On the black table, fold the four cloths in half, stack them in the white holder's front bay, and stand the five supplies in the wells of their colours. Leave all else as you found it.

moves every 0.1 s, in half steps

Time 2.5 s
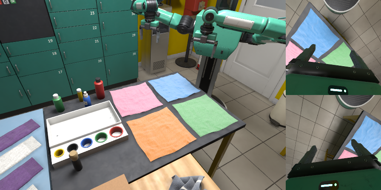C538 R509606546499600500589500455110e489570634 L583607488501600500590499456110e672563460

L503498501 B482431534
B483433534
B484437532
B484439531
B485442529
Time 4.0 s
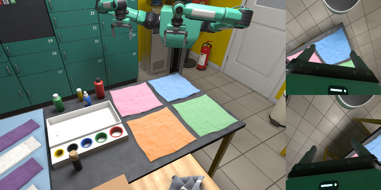C538 R464606557500600500598500480110e419570636 L550607520501600500598499481110e642563519

B498493504
B500497502
B502496503
B506491506
B509484510
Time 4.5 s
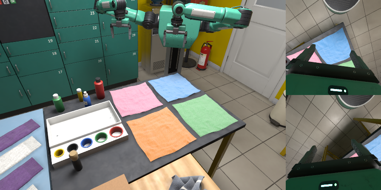C538 R462606555499600499598501482110e415570634 L549606520501600500598499483110e641563520

B513478513
L498500501 B516473517
B519469521
B521464524
B525459527
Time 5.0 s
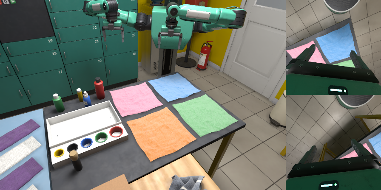C538 R450606539500600500599500490110e400571616 L540607511501600500600499490110e632563519

B527455529
B530451532
B532449534
B534446536
B535443538
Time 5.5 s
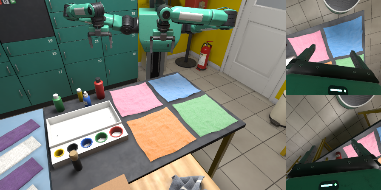C538 R434606511500600500600500502110e375571582 L527607494501600500600499503110e618563514

B536441539
B537440539
B538439540
B538439540
B538439541
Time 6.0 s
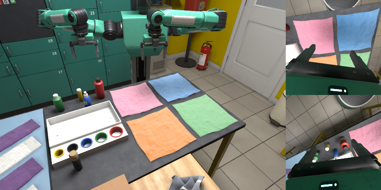C538 R420606474500600500598500518110e351570536 L514607472501600500598499518110e601563506

B537441539
B537442538
B535443537
B534445537
B532448535
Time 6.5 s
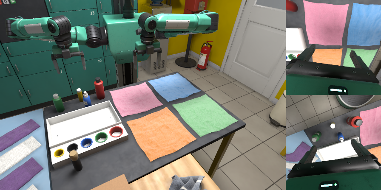C538 R412606439500600500595500532110e334570489 L505607450501600500595499533110e587563496

B530451532
B527455529
B526458527
B523463524
B519468522
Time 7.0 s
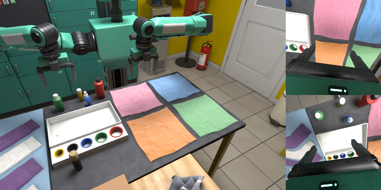C538 R409606414500600500591500541110e327570452 L501607434501600501591499541110e577563487

B516473518
B513478514
B510483511
B506489507
B503495503
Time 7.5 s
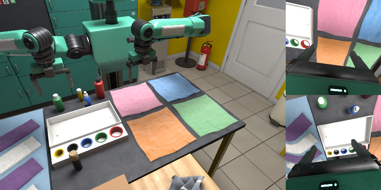C538 R409606401500600500589500546110e324570435 L500607426501600501589499546110e572562483

hold
hold
hold
hold
hold
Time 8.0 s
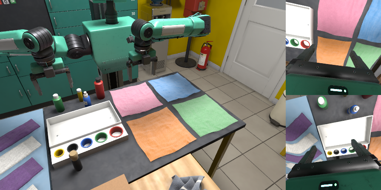C538 R409606401500600500589500546110e324571435 L500607426501600501589499546110e572562483

hold
hold
R506496506500502500500 L502498508500498500500
R512496509500504500500 L504498511500496500500
R522496515500508500500 L509496520500492500500
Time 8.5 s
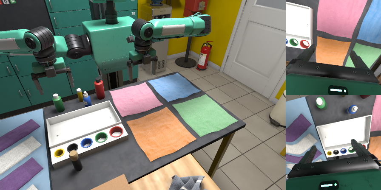C538 R411606402500600500590500543110e325570435 L500607427501600501588499548110e573562483

R532494521500512500496 L511496528501488502496
R543492528502516499500 L515498535499484503500
R554494534502522499497 L517500543499482503495
R561496539502526499500 L520502551501476502500
R567498545502528499496 L521504554501472502496
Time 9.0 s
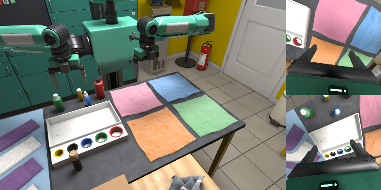C538 R424605410501600501597499525099e332561431 L505607438499600501577500564098e580562490

R569502549503532498500 L521510554502470503500
R570506550503534498496e553450484 L520516555502468503497
R565510551503536498500e554452486 L518520552502468503500
R561514551503534498496e552458487 L516522548502468503496
R557520548503534498500e552462487 L514528545500466504500
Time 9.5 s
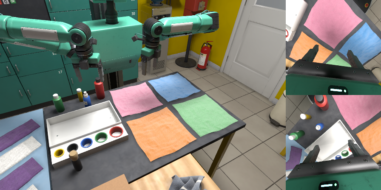C538 R442609424502600504600498492091e347548426 L509613452496600501554502584091e588563501

R553524546503536498496e553466488 L512532542500466504496
R548528544503536498500e551470489 L512532537502468503500
R544532542503534498496e551472489 L508536535502468503496
R539536540503534498500e550476490 L506538531501468502500
R536538539503536498497e550478490 L504542528501468502496
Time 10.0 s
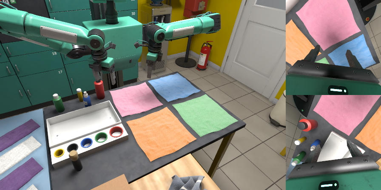C538 R454618435505600506591498460080e361539424 L512623461493600500525502597079e595566509

R531540535503534498500e548482491 L504542523500468504500
R529544532503534498496e550484490 L503544521500468504496e513514515
R524548530503536498500e550486490 L504546519502468503500
R520550528503536498496e547498485 L500548516502468503497
R518552524503534498500e542514476 L499548514501466502500
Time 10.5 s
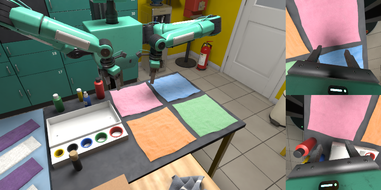C538 R462631443508599507573499432072e375535421 L513636466489599498494502600072e598571513

R514554522503534498497e537528468 L500546512499468503496
R510554517502534499500e536526470 L500546509500470504500
R508552514502532499497e533524472 L499544507502470503500
R505544509502526499500e523534471 L498536505501474502500
R501538506502522499500e510540469 L499530503500480500496
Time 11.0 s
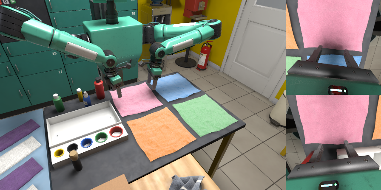C538 R464645446511599506550500414066e384542414 L513648468488599495467500595064e599576513

R500532504501518497500e507538475 L498524501498484501500
R499524503501514497500e504530482 L498518501499486503500
R499514503500510500500e500526484 L499510503501492502500
R499508503500506500500e499524487 L499506503500496500500
R498504501e498514492
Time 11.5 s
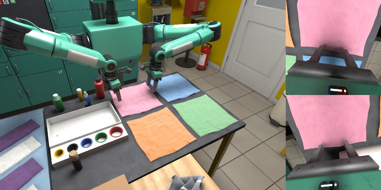C538 R464651447512599506541500409066e385550409 L513652468488599494459500591064e600579513

Re501506497
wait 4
R499498503
L499496503
hold
L498498501
hold
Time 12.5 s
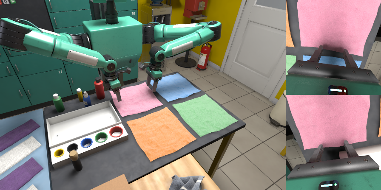C538 R464651447512599506541500409066e384551409 L513652468488599494459500591064e600579513

hold
R498500501 L499502503
R498504501 L499506503
R497512502 L498512501500498500500
R497518502 L497518502
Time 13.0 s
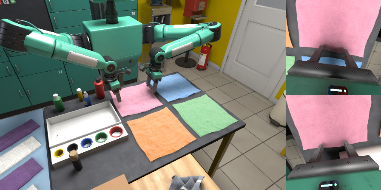C538 R464653447512599506541500409066e385551408 L512654468488599494458500591064e600580512

R497524502 L497524502
R497528502 L497528502
R498528501 L498530501
R498528501e506532485 L499528503
R499520503e498536485 L499520503
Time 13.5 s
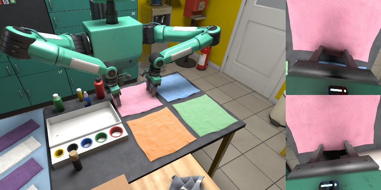C538 R464660447512599506541500409066e387557405 L512662468488599494458500591064e600585510

R499512503e498530488 L498510501
Re498516492
R498500501
R498498501500502500497
hold
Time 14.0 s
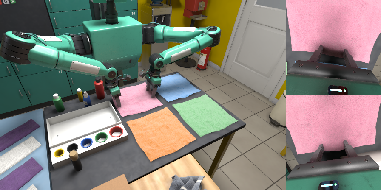C538 R463661447512599506541500409063e387561403 L512663468488599494458500591064e600585510

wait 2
R501502502 L499502503
R501504502 L498506501
hold
R498504501
hold
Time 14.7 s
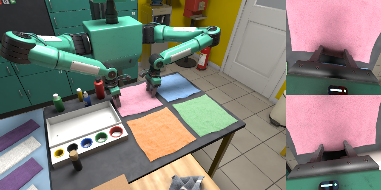C538 R464662447513599506541500409063e387561403 L512663468488599494458500591064e600585510

hold
R500504500500500500494 L499504503500500500492
R500502500
R499502503500498500497
L500504500
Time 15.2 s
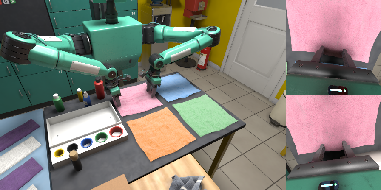C538 R464662447513599506541500409055e387561403 L512663468488599494458500591057e600585510

R499502503500500500500
R498502501500500500494 L500504500500500500492
hold
R498502501500500500497 L498504501500500500497
hold
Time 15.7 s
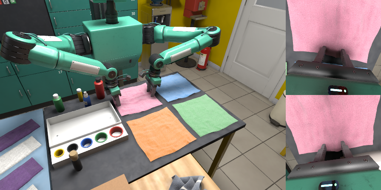C538 R464662447513599506541500409047e387561403 L512663468488599495458500591047e600585510

R498502501500500500494 L499504503500500500494
hold
R499502503500500500497 L498504501500500500497
hold
hold
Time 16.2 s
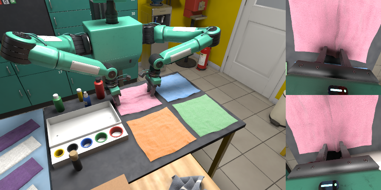C538 R464662447513599506541500409038e387561403 L512663468488599495458500591039e600585510

R500502500500500500494 L498504501498500501493
hold
hold
R498502501500500500492 L501504502500500500492
hold
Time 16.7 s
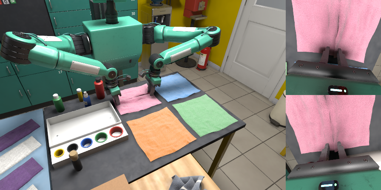C538 R464662447513599506541500409025e387561403 L512663468488599494459500591025e600586510

R499502503500500500497
R499502503500500500492 L500504500500500500492
hold
R498502501500500500497 L500504500500500500497
hold
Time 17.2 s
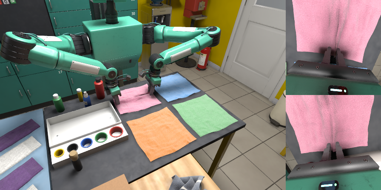C538 R464662447513599505541500409015e387561403 L512663468487599495458500591016e600586510

R499502503500500500495 L500504500500500500493
hold
R499502503501500502497
hold
R497502504502500499504
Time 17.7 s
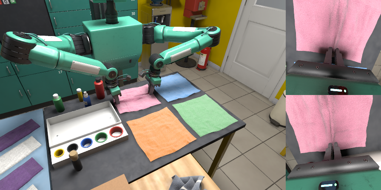C538 R464662446512599505541500409006e387561403 L512663468487599495459499591010e600586510

hold
R498502501500500500497
hold
R500500500 L500500500
R499500503500500500506
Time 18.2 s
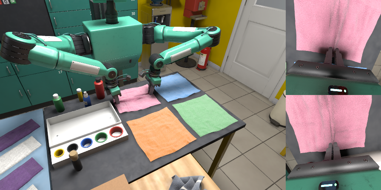C538 R464662446513599505541500409003e387561403 L512663468487599495458499591008e600586510

R499500503
hold
L499500503
R498500501500500500495 L499500503500500500495
hold
hold
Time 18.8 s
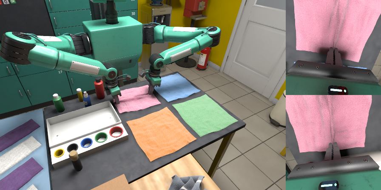C538 R464661446513599505541500409003e387561403 L512663469487599495458499591003e600586510

L500500500
hold
hold
L498500501500500500490
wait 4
R499498503 L500498500
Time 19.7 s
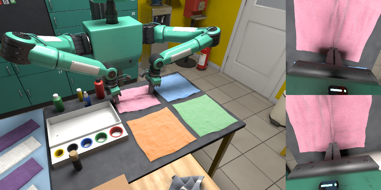C538 R464661446513599505541500409003e387561403 L512663468487599495458499591002e600586510

R499494503 L500494500
R499486503 L499486503
R500478500 L499478503
R500468500 L498470501
R500462500 L498462501
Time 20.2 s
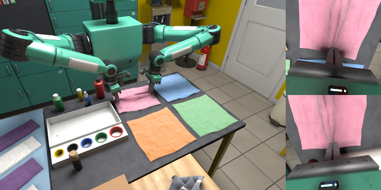C538 R464656446513599505541500409003e384559405 L512657468487599495458499591002e600583511

R500456500 L499454498
R499450498e478476514 L501450497
R500448496e477476515 L501448497
R500446496e475478516 L501446497
R502444495e477480515 L499444494
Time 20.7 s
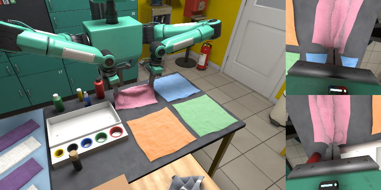C538 R464644445513599505541499409003e378552409 L512645467487599495458499591002e600576513

R501444493e476482514 L499446494
R501448493e479486512 L501448493
R502452495e481486511 L502452495
R502460495 L500460496
R500468496 L500468496
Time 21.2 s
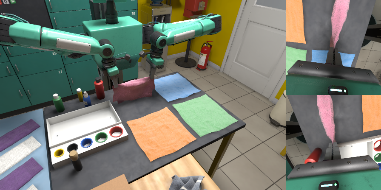C538 R464630443513599505541499409003e373548413 L512631465487599495458499591002e599570515

R499480498 L501478497
R500486500 L500486500
hold
hold
hold
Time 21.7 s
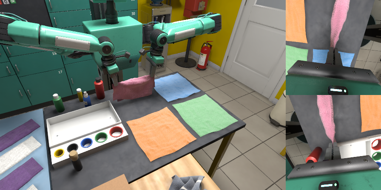C538 R464627443513599505541499409003e372548413 L513628465487599495458499591002e598568515

hold
hold
hold
hold
hold
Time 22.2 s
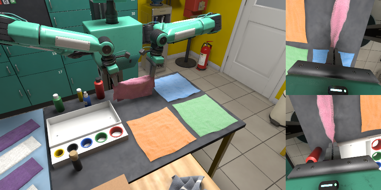C538 R464627443513599505541499409003e372548413 L512628465487599495458499591002e598569515

hold
hold
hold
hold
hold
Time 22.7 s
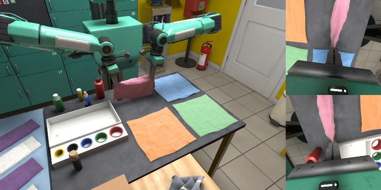C538 R464627443513599505541499409003e372548413 L512628465487599495458499591002e598569515

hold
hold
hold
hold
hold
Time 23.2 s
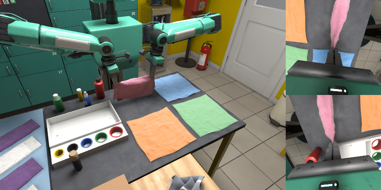C538 R464627443513599505541499409003e372548413 L512628465487599495458499591002e598569515

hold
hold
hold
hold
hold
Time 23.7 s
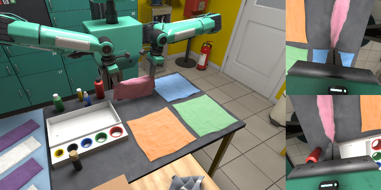C538 R464627443513599505541499409003e372548413 L513628465487599495458499591002e598569515

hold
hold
R500496500502500499500 L498496501e498492501
R500492500 L500492500497500499500
R497486499500498500500 L500486500
R496482497500498500500 L497482499
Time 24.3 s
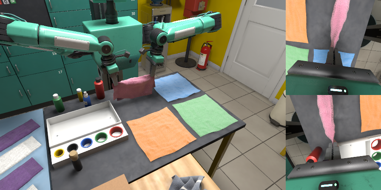C538 R464626442513599506542500409003e371548414 L513627464487599494458500591002e598567516

R495478496 L494476497
R491474492 L489472492
R482470485 L481472487500498500500
R475470480e464504513 L473472481
R462472473e452510516 L460470474
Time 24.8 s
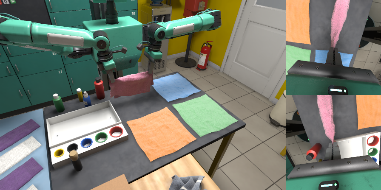C538 R461619439513599506542500409003e364548416 L509620461487599494457500590002e595563512

R449472467500498500500e439522518 L450472468
R435476458 L436476460
R425482453 L424480455
R419488449 L416486453500498500500e430476425
R413492448499498503500 L413492451e424480426
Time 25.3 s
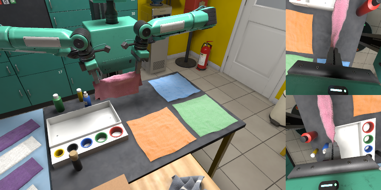C538 R445614428514599507543500410003e342559423 L493615451488599494457500590002e580556494

R410496450 L410496450e420488428
R411502452 L409500453e418494431
R411504452 L410504454498498501500e418498436
R414506454498498501500 L414508457e420502444
R422510459 L421510462e425506453
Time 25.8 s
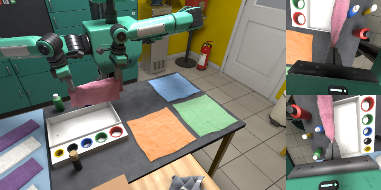C538 R418614412513599507544500410003e323577434 L466615435488599494456500590002e557553476

R427512463 L428512465e428508458
R438514471 L439512473
R451514477 L450514480501498502500
R463512484500498500500 L464514486
R475510489 L475512491
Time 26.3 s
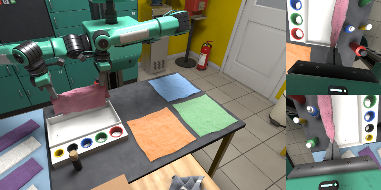C538 R402618404513599507545500411003e316589441 L450619427488599494455500589002e541556467

R485508494 L484508495498500501500
R490508499 L489506497
R493506499 L494506501
R498504501 L497506502
R501502502
